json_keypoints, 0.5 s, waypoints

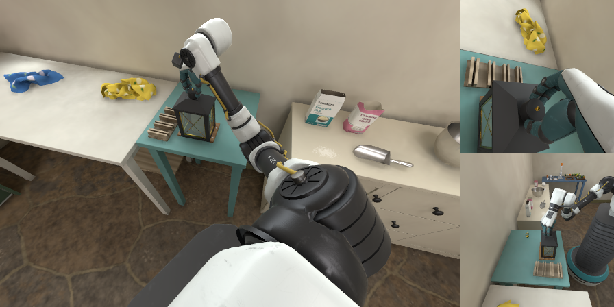R 532 -374 208, 1 -1 -100, 100 -2 1, 29, tips 15 24 124, 24 68 126, 6 68 125, -10 43 56, -22 42 51. Base. Head -47 51. Camera 74 -60 581, 38 -45 -81, -72 -69 4
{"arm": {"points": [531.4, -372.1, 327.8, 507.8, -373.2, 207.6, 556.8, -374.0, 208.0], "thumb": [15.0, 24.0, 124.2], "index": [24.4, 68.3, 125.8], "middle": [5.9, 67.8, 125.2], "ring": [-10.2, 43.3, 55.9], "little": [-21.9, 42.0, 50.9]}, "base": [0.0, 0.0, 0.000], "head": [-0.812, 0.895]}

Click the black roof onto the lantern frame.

{"arm": {"points": [531.4, -372.4, 321.9, 515.6, -373.6, 201.8, 549.0, -374.2, 202.0], "thumb": [19.9, 60.1, 110.1], "index": [21.0, 46.5, 118.8], "middle": [5.8, 51.9, 119.1], "ring": [-10.4, 43.0, 55.6], "little": [-21.5, 41.9, 51.0]}, "base": [-0.1, 0.1, -0.001]}
